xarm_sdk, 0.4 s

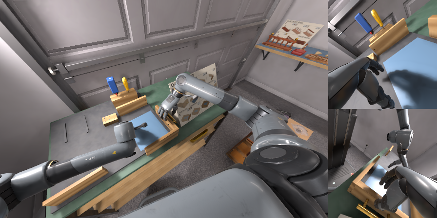R 488 -187 121, 0 0 -100, -28 96 0, 40, tips 17 19 124, 26 75 125, 6 75 125, -15 75 121. L 491 64 54, 1 0 -100, -95 -31 -1, 80, tips 17 2 124, 28 -94 125, 6 -94 124, -17 -96 121. Base. Camera 124 -26 633, 62 -22 -75, -33 -94 0
right.set_servo_cartesian([487.8, -186.8, 120.6, 179.9, 0.2, -163.7])
right.set_gripper_position(352)
right.move_thumb(16.7, 18.7, 123.6)
right.move_index(26.1, 75.3, 124.9)
right.move_middle(5.6, 74.7, 125.1)
right.move_ring(-15.1, 75.4, 121.0)
left.set_servo_cartesian([490.9, 63.8, 54.4, -179.6, -0.1, -72.1])
left.set_gripper_position(704)
left.move_thumb(16.6, 1.8, 124.2)
left.move_index(27.9, -94.2, 125.0)
left.move_middle(5.6, -94.3, 124.3)
left.move_ring(-17.0, -96.0, 121.4)
base.move(0.0, 0.0, 0.0)

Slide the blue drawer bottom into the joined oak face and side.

right.set_servo_cartesian([487.9, -186.6, 120.5, 179.9, 0.2, -163.7])
right.set_gripper_position(350)
right.move_thumb(16.8, 18.9, 123.7)
right.move_index(25.9, 75.4, 124.9)
right.move_middle(5.6, 74.8, 125.1)
right.move_ring(-15.0, 75.5, 121.0)
left.set_servo_cartesian([541.6, 62.7, 56.5, -179.3, 2.0, -94.8])
left.set_gripper_position(547)
left.move_thumb(16.7, -8.1, 123.9)
left.move_index(27.3, -84.6, 124.7)
left.move_middle(5.6, -84.9, 124.6)
left.move_ring(-16.3, -84.7, 121.4)
